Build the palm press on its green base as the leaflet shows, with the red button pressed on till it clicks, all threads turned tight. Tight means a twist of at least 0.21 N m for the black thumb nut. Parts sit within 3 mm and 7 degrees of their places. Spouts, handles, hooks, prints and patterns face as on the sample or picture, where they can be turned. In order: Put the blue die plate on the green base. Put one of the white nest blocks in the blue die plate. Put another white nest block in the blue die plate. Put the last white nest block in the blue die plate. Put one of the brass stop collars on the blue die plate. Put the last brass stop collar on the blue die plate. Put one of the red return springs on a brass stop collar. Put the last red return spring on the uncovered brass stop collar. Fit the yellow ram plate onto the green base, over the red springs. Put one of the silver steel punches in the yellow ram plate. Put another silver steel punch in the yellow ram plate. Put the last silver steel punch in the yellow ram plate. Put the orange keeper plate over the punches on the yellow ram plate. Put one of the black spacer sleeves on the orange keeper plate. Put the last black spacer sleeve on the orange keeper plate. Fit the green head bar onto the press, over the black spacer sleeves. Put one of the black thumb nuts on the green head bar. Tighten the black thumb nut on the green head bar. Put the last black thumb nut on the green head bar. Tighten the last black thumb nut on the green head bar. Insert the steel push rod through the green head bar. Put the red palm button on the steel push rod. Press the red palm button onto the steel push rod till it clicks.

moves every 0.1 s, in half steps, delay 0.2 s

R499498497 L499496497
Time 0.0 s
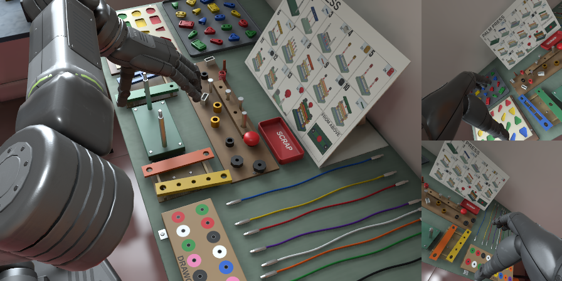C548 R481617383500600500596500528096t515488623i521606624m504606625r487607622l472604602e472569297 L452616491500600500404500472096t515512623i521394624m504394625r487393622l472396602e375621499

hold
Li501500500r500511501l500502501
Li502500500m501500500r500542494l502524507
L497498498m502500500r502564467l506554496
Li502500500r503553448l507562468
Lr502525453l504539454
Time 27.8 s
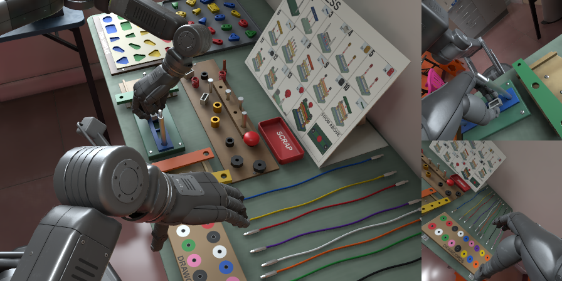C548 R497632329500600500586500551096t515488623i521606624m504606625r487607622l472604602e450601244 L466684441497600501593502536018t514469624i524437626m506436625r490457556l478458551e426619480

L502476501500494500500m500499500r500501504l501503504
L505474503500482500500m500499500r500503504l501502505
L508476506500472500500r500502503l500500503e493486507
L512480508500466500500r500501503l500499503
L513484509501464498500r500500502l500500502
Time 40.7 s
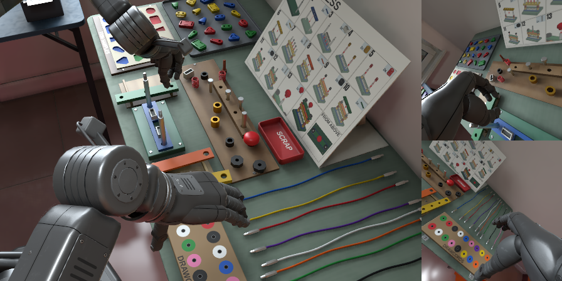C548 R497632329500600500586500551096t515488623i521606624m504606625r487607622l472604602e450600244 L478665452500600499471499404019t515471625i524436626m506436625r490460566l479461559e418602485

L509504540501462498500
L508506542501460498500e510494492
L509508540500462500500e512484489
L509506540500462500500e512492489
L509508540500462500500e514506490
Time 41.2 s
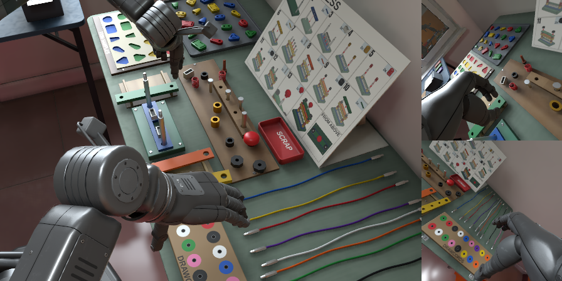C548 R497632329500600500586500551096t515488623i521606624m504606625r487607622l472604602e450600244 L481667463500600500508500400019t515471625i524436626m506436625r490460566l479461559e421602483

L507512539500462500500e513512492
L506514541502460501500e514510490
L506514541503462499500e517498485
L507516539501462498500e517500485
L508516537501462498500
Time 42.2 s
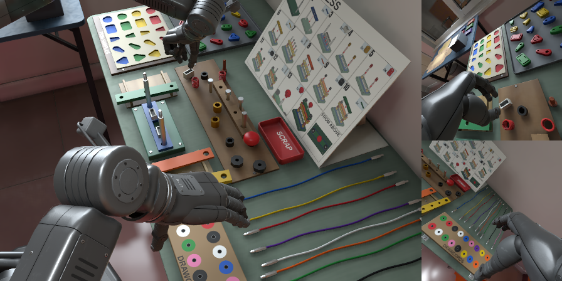C548 R497632329500600500586500551096t515488623i521606624m504606625r487607622l472604602e450600244 L486679483499600500568500427019t515471625i524436626m506436625r490460566l479461559e429609477

hold
hold
hold
hold
L500508500
L500518500
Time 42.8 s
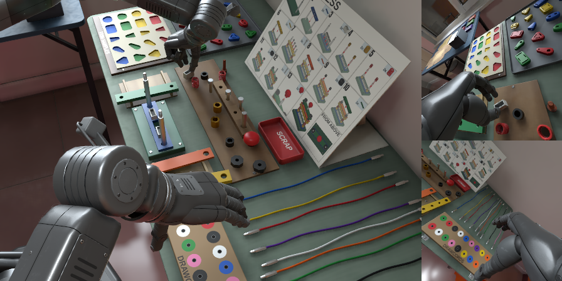C548 R497632329500600500586500551096t515488623i521606624m504606625r487607622l472604602e450600244 L486681484500600500569500427019t515471625i524436626m506436625r490460566l479461559e429611477

L500524500
L500520500
L500512500
hold
hold
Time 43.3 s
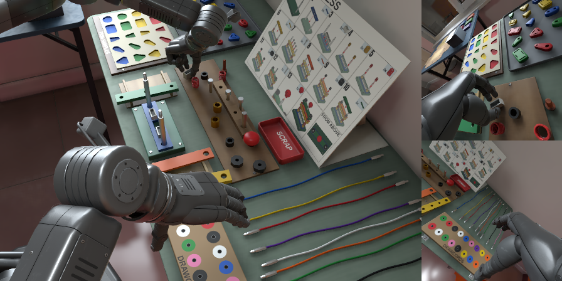C548 R497632329500600500586500551096t515488623i521606624m504606625r487607622l472604602e450600244 L486686484500600500568500427019t515471625i524436626m506436625r490460566l479461559e431614476

hold
Lt500494500i500507500m500505500
hold
Lt500494500i500507500m500505500
Lt500499500m500505500
Lt501494498i499504498m500502499
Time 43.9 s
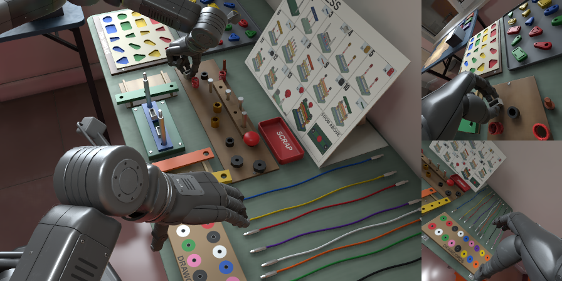C548 R497632329500600500586500551096t515488623i521606624m504606625r487607622l472604602e450600244 L486687484500600500568500427011t515467625i524441626m506440626r490460566l479461559e431614476

Lt501488496i498506498m500504498r500500497l500499498
Lt502482494i498507497m500505497l501500497
Lt502484495r500500497l501499497
L498490499i498509497m499507497r500500497l501499498
L498474496498502499500r500500497l500500498
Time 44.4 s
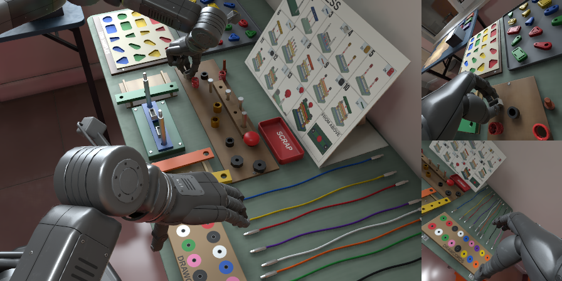C548 R497632329500600500586500551096t515488623i521606624m504606625r487607622l472604602e450600244 L486687484500600500568500427009t515465624i524442626m507441625r490460563l479461557e431614476

L494462488498510499500l500500498e492472509
L489458480500522500500i499509497r500500497l500500498
L488460475500532500500
L488466472500536500500r500499497l500499498
L489470470500538500500
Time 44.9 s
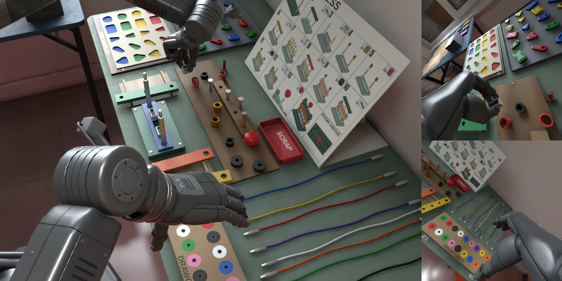C548 R497632329500600500586500551096t515488623i521606624m504606625r487607622l472604602e450600244 L485678480500600500557500418009t515466624i524442626m506441625r491460559l479460554e427607479

L489472470500538500500
L489472470499538502500r499499499l500499499
L487474469499538502500e480476511
L486476468500538500500e482474509
L486476468500538500500r500499499
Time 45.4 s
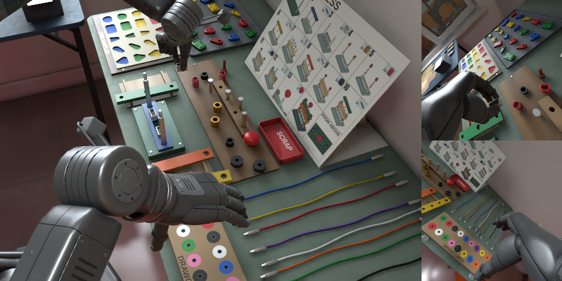C548 R497632329500600500586500551096t515488623i521606624m504606625r487607622l472604602e450600244 L482671472500600500524500403009t515466624i524442626m506441625r490459557l478459552e421601483

L487478466500538500500
L487478466500538500500
L487478466500538500500
L487480466498536499500
L487482466498536499500
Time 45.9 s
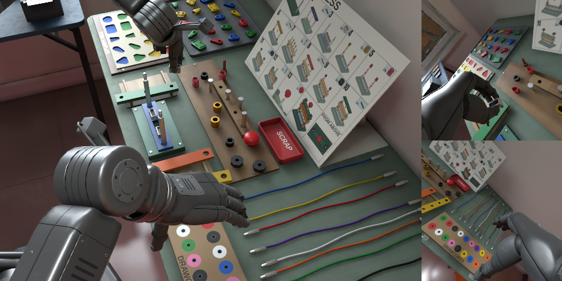C548 R497632329500600500586500551096t515488623i521606624m504606625r487607622l472604602e450600244 L479665463500600500488500401009t515466624i524442626m506441625r490458556l478458551e416597485

L485482465500538500500
L485484465500538500500e484486506
L486484464500538500500e484484506
L486486464500538500500
L486488464500538500500
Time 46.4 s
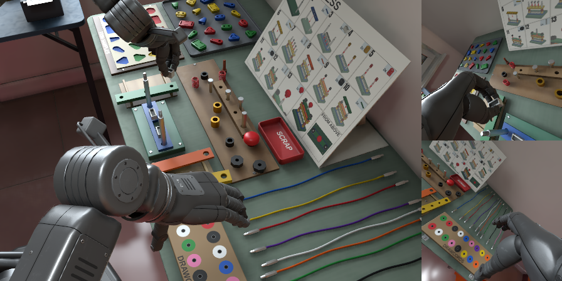C548 R497632329500600500586500551096t515488623i521606624m504606625r487607622l472604602e450600244 L476661453500600500455500411009t515466624i524442626m506441625r490458556l478458551e412594487

L486490464500536500500
L485492463499538502500
L485496463497538501500
L485498463498538499500e487498505
L485506463500536500500e492498504
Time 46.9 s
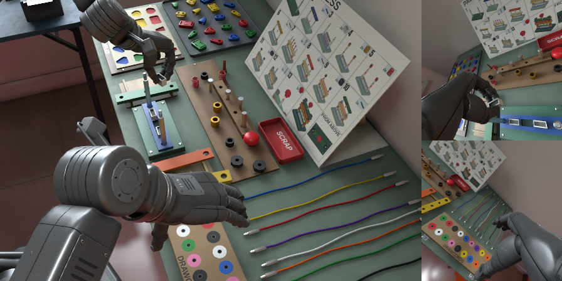C548 R497632329500600500586500551096t515488623i521606624m504606625r487607622l472604602e450600244 L472659443500600500426500433009t515466624i524442626m506441625r490458556l478458551e408594489

L485512465500538500500e491508506
L486524471498536499500e492516504
L490538476498530499500
L491554484500520500500
L496570492500510500500
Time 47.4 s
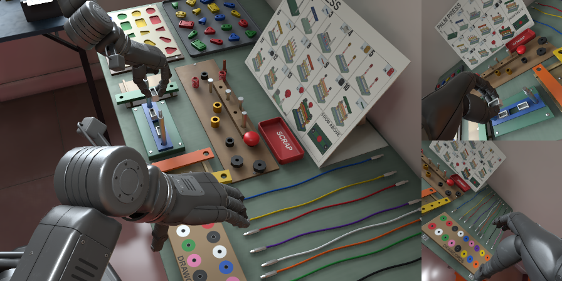C548 R497632329500600500586500551096t515488623i521606624m504606625r487607622l472604602e450600244 L469665434500600500408500460009t515466624i524442626m506441625r490458556l478458551e406596491

L497570498
L497554501e515526496
L499534502
hold
hold
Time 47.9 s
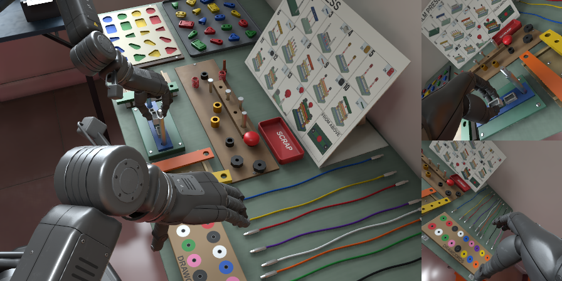C548 R497632329500600500586500551096t515488623i521606624m504606625r487607622l472604602e450601244 L469681434500600500407500464009t515466624i524442626m506441625r490458556l478458551e410604490

hold
hold
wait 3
L500500500501500498500
L500502500501498498500
L500506500
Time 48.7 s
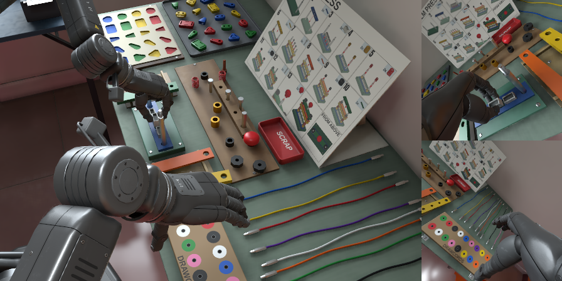C548 R497632329500600500586500551096t515488623i521606624m504606625r487607622l472604602e450601244 L469681434500600500407500464009t515466624i524442626m506441625r490458556l478458551e410604490

L500510500
L497512501
L497510501
hold
hold
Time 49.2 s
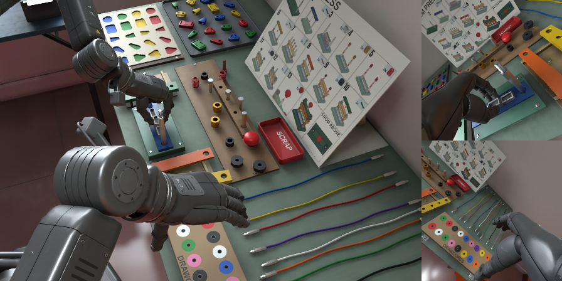C548 R497632329500600500586500551096t515488623i521606624m504606625r487607622l472604602e450601244 L469684434500600500407501463009t515466624i524442626m506441625r490458556l478458551e411606490

hold
Lt501492498i499504499m500504499
Lt500499500i500501500m500501500
Lt500501500i500499500m500499500
Lt500502500i500498500m500498500
Li500498500m500497500
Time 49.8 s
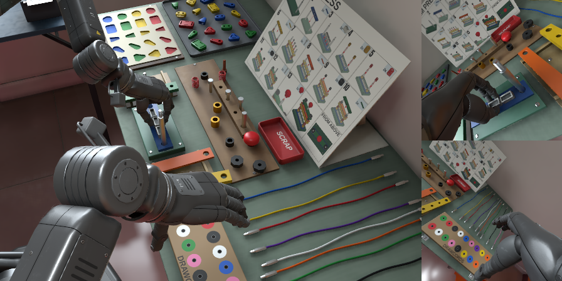C548 R497632329500600500586500551096t515488623i521606624m504606625r487607622l472604602e450601244 L469684434500600500407501463011t514467625i524441626m506440626r490458556l478458551e411606490

Lt500502500i500497500m500497500
Lt500507499i500491499m500492499r500500503l500501502
Lt501508499i499490499r500501504l501503503
Lt501506500m500494500r500503505l500502505
Li500497500r500501505
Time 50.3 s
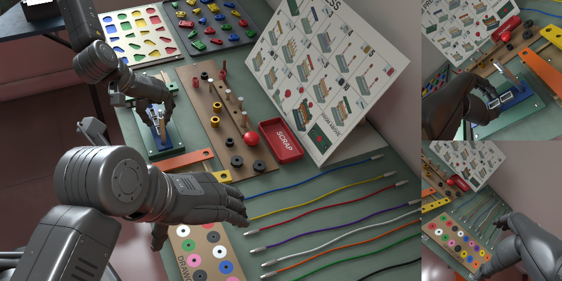C548 R497632329500600500586500551096t515488623i521606624m504606625r487607622l472604602e450601244 L469684434500600500407501463025t515473624i524433625m506433625r490458559l478460553e411606490

Lr500501504l500500503
Lr500499503
L499492502r500500502l501500502
L500480500r500500502
L513466502495500497500l500500502
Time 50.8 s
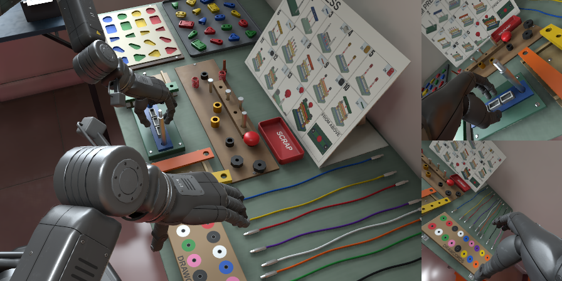C548 R497632329500600500586500551096t515488623i521606624m504606625r487607622l472604602e450601244 L469683434500600500407501463031t515476625i524430625m506430625r490460564l478461558e411606490

L533458506489498495500
L554462510481496492500l500500501e484486506
L574472512475494490500e494494501
L587486514474494489500e507508497
L592502515474494489500e516520494
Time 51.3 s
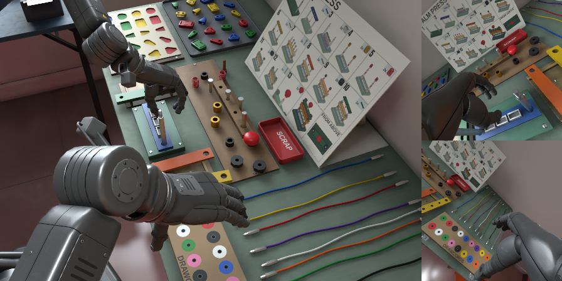C548 R497632329500600500586500551096t515488623i521606624m504606625r487607622l472604602e450600244 L481675435506599488408501461031t515476625i524430625m506430625r490460566l478461560e408603491

L586510513476494488500e520524492
L571516510478494490500e520526492
L550522508484496491500e517526493
L530524506492496494500
L513518502
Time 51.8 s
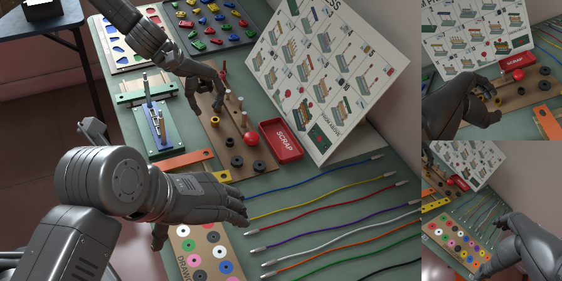C548 R497632329500600500586500551096t515488623i521606624m504606625r487607622l472604602e450601244 L502678437515594468410499456031t515476625i524430625m506430625r490460566l478461560e413609489

L503508499498500499500
hold
hold
hold
hold
L497510501
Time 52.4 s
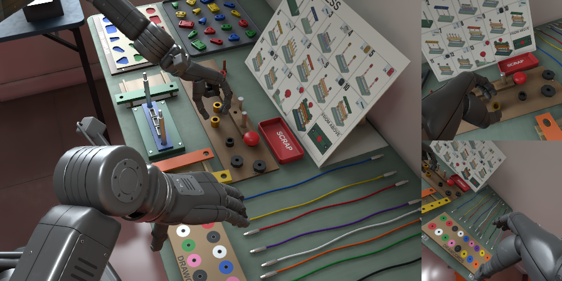C548 R497632329500600500586500551096t515488623i521606624m504606625r487607622l472604602e450600244 L504681437516593466410500456031t515476625i524430625m506430625r490460566l478461560e414611488

L497524501
L498530499
L500526500
L497516501
hold
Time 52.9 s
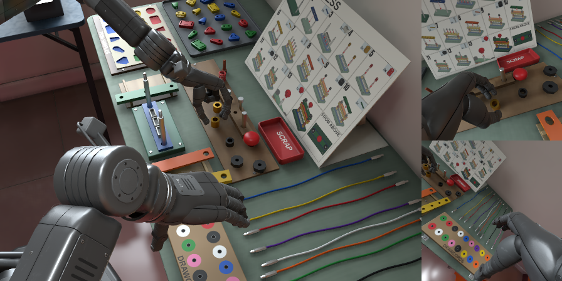C548 R497632329500600500586500551096t515488623i521606624m504606625r487607622l472604602e450600244 L504686437516593466410500456031t515476625i524430625m506430625r490460566l478461560e415614488

hold
Lt500496500i500503500m500503500
Lt500494500i500505500m500505500
Li500505500m500505500
Lt500495500i500505500m500505500
Lt500495500i500505500m500505500
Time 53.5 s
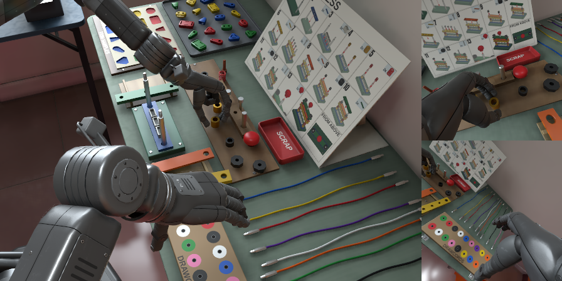C548 R497632329500600500586500551096t515488623i521606624m504606625r487607622l472604602e450600244 L504687437516593467410500456023t515472625i524434625m506434626r490460566l478461560e415615488

Lt500495500i500505500m500505500
Lt500500499i499506500m500503500
Lt500494498i499502499m500502499
Lt501488496i499504498m500504497r500500498l500500498
Lt501482495i499505498m500506497r500500497l501500497
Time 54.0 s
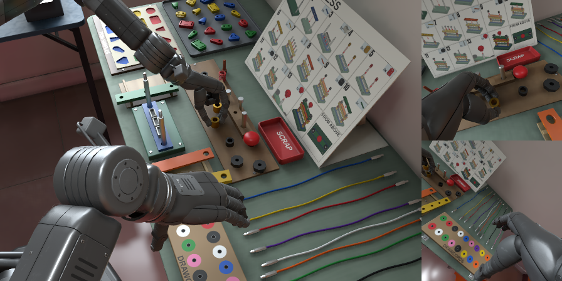C548 R497632329500600500586500551096t515488623i521606624m504606625r487607622l472604602e450600244 L504687437516593467410500456016t515470625i524439626m506439626r490460566l478461560e415615488

L498496499t501485495i499506498
L497484498t501486496i498507498r500500497l501499497
L491468496t501487496m500507497r500500497
L479452488t501488496l501500498e488472506
L469440481500498500500r500500497l500500498e484466509
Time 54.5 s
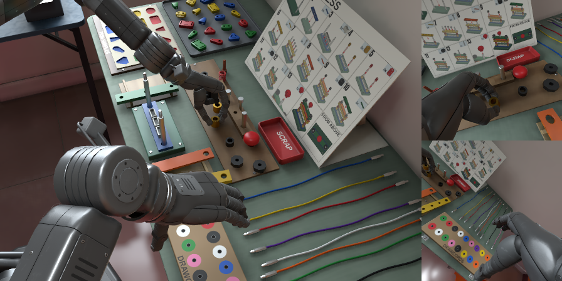C548 R497632329500600500586500551096t515488623i521606624m504606625r487607622l472604602e450600244 L504685437516593467410500456013t515466624i524438626m506438625r490460562l479460556e414614488

L463438477500492500500e485470507
L459440474500484500500r500499497l500500498e489476505
L454436471500476500500e498474499
L446430465500470500500l500499498e508470491
L445432464500468500500r499499499e517468485
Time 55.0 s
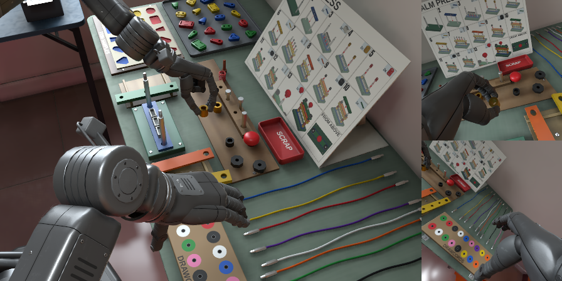C548 R497632329500600500586500551096t515488623i521606624m504606625r487607622l472604602e450600244 L495670432519593468415500448013t515467624i523438626m506438625r491460558l479460553e411606490

L445438464500470500500e521466483
L448448466500478500500e519468484
L451454469500488500500r500499499l500499499e513470485
L454468471e509474487
L458486473501498503500e511484491
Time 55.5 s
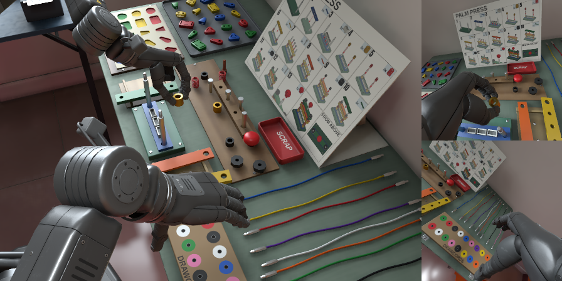C548 R497632329500600500586500551096t515488623i521606624m504606625r487607622l472604602e450600244 L481654423528593474430501429013t515467624i523438626m506438625r490459557l478459551e415597486

L473504483
L488518492
L496516499
hold
L497498501
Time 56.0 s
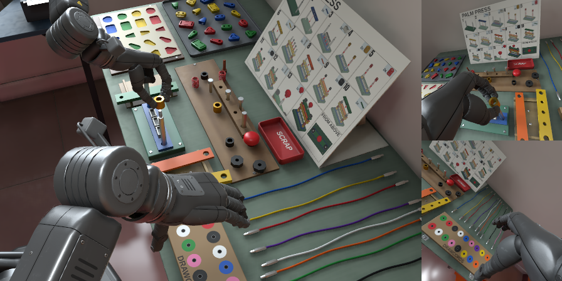C548 R497632329500600500586500551096t515488623i521606624m504606625r487607622l472604602e450600244 L474654418527593475431500427013t515467624i523438626m506438625r490458556l478458551e417597485

hold
hold
hold
hold
L497498501502500501500
L498498499504500501500
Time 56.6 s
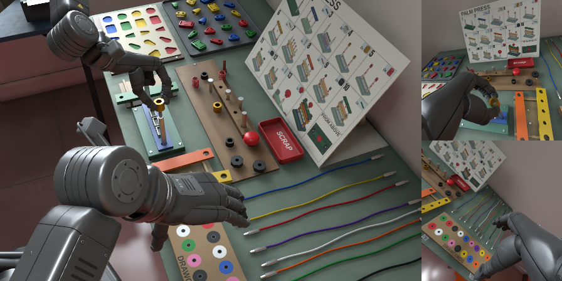C548 R497632329500600500586500551096t515488623i521606624m504606625r487607622l472604602e450600244 L474654418527593475431500428013t515467624i523438626m506438625r490458556l478458551e417597485

L500500500506500502500t500488496r500499500
L500502500506500502500
L498508499
L497514501
L497518501
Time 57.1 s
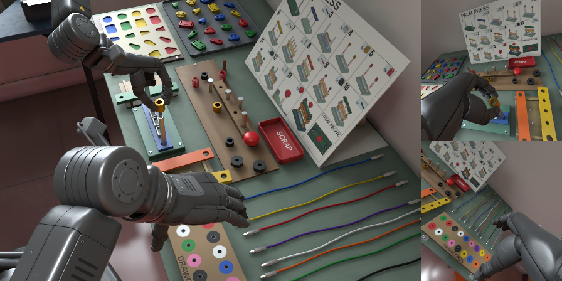C548 R497632329500600500586500551096t515488623i521606624m504606625r487607622l472604602e450600244 L474655418525594479431502428013t515467624i523438625m506438625r490457556l478458551e420597483

L497520501
L497520501
L497518501
L497510501
hold
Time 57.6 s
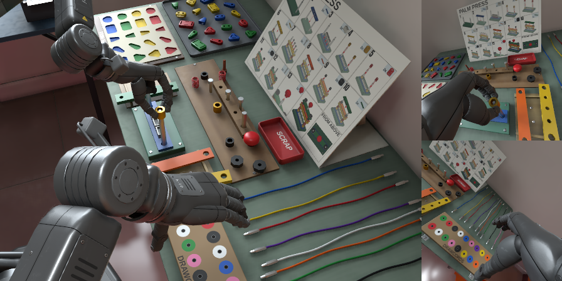C548 R497632329500600500586500551096t515488623i521606624m504606625r487607622l472604602e450600244 L474661418525594479431502428013t515467624i523439625m506438625r490457556l478458551e421600483

hold
hold
L499512502
L499528502e507512497
L497546501e512522494
L497556501e513532492
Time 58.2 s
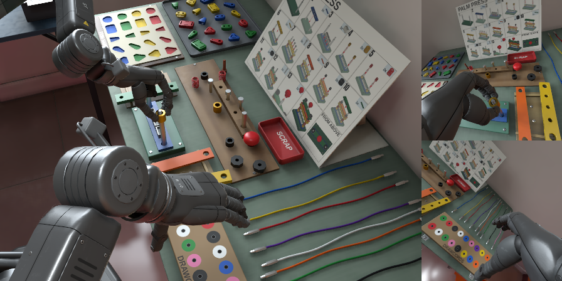C548 R497632329500600500586500551096t515488623i521606624m504606625r487607622l472604602e450601244 L474665418525594478431502428013t515467624i523439625m506438625r490457556l478458551e421602483

L497560501e512538494
L499558502e509540494
L499550502e508532496
L497534501
L497516501
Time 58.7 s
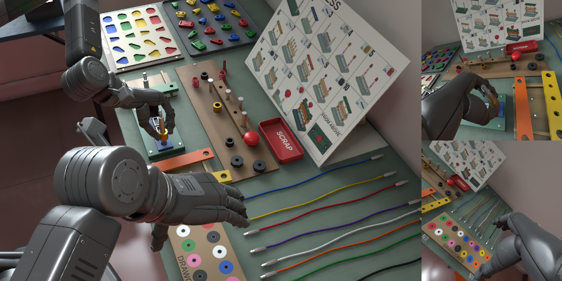C548 R497632329500600500586500551096t515488623i521606624m504606625r487607622l472604602e450600244 L474680418525594479431502428013t515467624i523439625m506438625r490457556l478458551e424611481

hold
hold
hold
Lt500494499i500504499m500503499
Lt499500500i500501500m500501500
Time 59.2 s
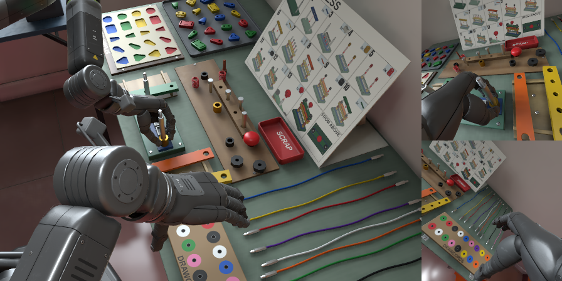C548 R497632329500600500586500551096t515488623i521606624m504606625r487607622l472604602e450601244 L474683418525594479431502428013t515467624i523439625m506438625r490457556l478458551e425613481

Lt500501500i500499500m500499500
Lt500501500i499498500m500498500
Lt500501500i499497500m500497500
Lt500502500i500497500m500497500
Lt500507500i500493500m500494500r500502503l500501503
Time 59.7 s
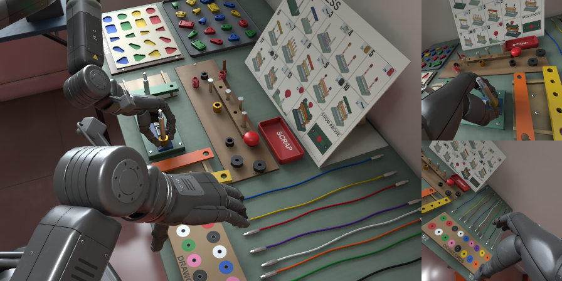C548 R497632329500600500586500551096t515488623i521606624m504606625r487607622l472604602e450601244 L474683418525594479431502428018t515470624i523436626m506436625r490457556l478458551e425613481

Li500495500r500503504
Li500496500r500502506l501502506
Ll500501503
hold
Lr500500502l500500502
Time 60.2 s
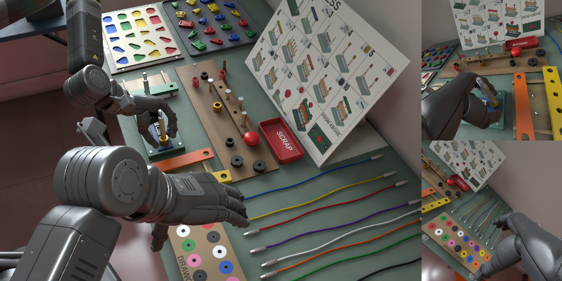C548 R497632329500600500586500551096t515488623i521606624m504606625r487607622l472604602e450601244 L474683418525594479431502428031t514476624i523430626m506430625r490460562l478460556e425613481

L500490500r500500502
L500474500r500500502
L497448501r500500502l501500502
L497420501r500500502e487450508
L497402501e484438506
L497396501l500501501e479436505
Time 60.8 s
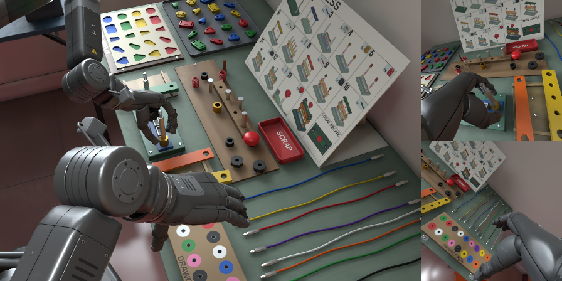C548 R497632329500600500586500551096t515488623i521606624m504606625r487607622l472604602e450601244 L474675418526594479431502428031t514476624i523430626m506430625r490460565l479460558e423606482

L501404503500496500500e483442500
L508422510500492500500
L520448521500482500500
L531476536498472499500
L539500542498466499500
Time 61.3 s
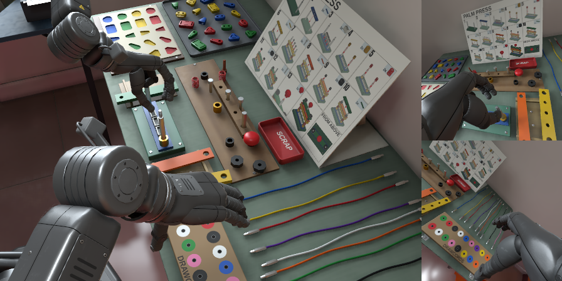C548 R497632329500600500586500551096t515488623i521606624m504606625r487607622l472604602e450600244 L475651419527594480434502424031t514476624i523430626m506430625r490460566l479461560e419593482

L541518546498462499500
L538528543498462499500e524516487
L538532541499462497500e526514484
L537536538499462497500
L536538540499462497500
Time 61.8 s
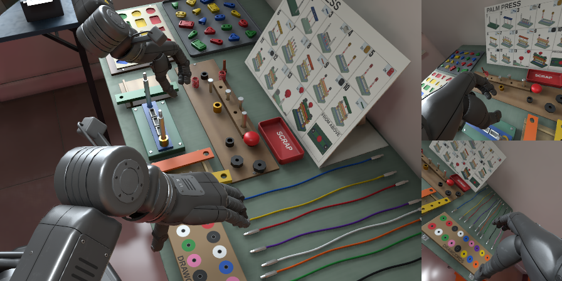C548 R497632329500600500586500551096t515488623i521606624m504606625r487607622l472604602e450601244 L487654431532594488463501407031t514476624i523430626m506430625r490460566l479461560e424597479

L534542538498462499500
L534542536498462499500
L532544534499462497500
L530546533499462497500e529528472
L530548533501464498500
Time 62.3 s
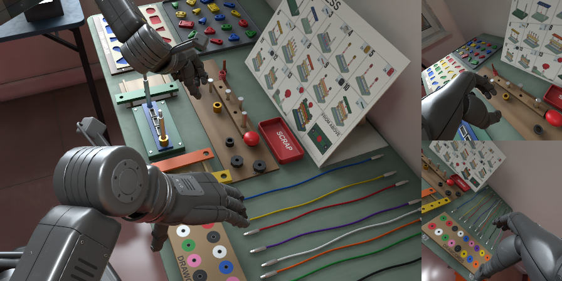C548 R497632329500600500586500551096t515488623i521606624m504606625r487607622l472604602e450600244 L497665441536593499498500400031t514476624i523430626m506430625r490460566l479461560e432605474

L528548529501468498500
L522544525499474497500
L515536517498484499500
L508524510
hold
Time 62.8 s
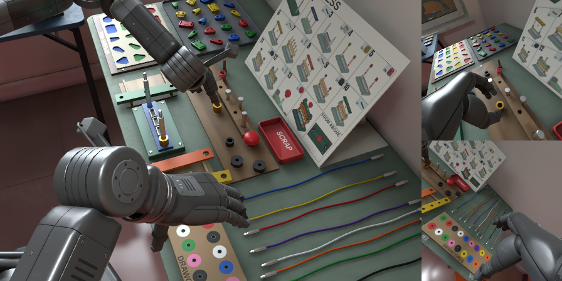C548 R497632329500600500586500551096t515488623i521606624m504606625r487607622l472604602e450600244 L505678449536593510527500404031t514476624i523430626m506430625r490460566l479461560e438613468

hold
hold
hold
hold
L499512502
L499524502
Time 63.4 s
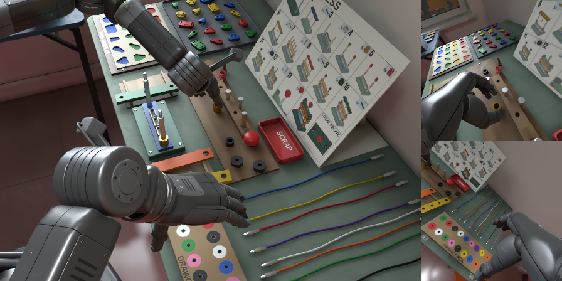C548 R497632329500600500586500551096t515488623i521606624m504606625r487607622l472604602e450600244 L505681450535593510528500404031t514476624i523430626m506430625r490460566l479461560e438614467

L499530502e505512493
L499526502
L497514501
L497504501
hold
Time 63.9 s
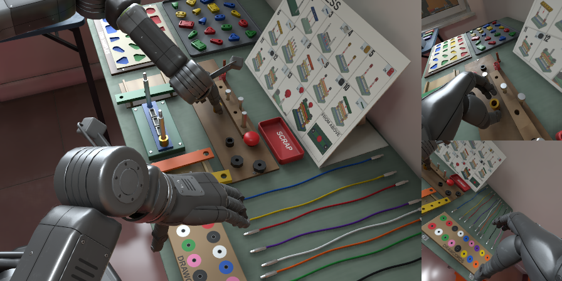C548 R497632329500600500586500551096t515488623i521606624m504606625r487607622l472604602e450600244 L506687450535593510528500404031t514476624i523430626m506430625r490460566l479461560e438617466

hold
Lt501497500i500504500m500503500
Lt501495500i500506500m500505500
Li500506500m500505500
Lt500495500i500506500m500505500
Lt500496500i500506500m500505500
